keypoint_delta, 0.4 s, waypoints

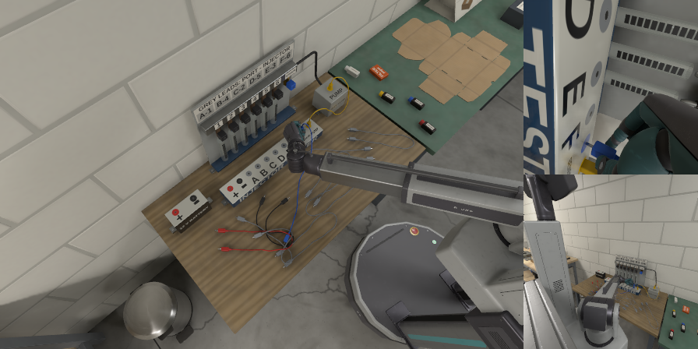R 145 1092 717, 62 46 64, -73 2 69, 0, tips 17 41 122, 15 66 123, 7 32 70, -8 29 64, -17 31 56. Base. Camera 1949, -2 90 43, 100 2 0

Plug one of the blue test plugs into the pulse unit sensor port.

R500502500504501497498501503t500511495i501487498m500500500r500500499l501500501
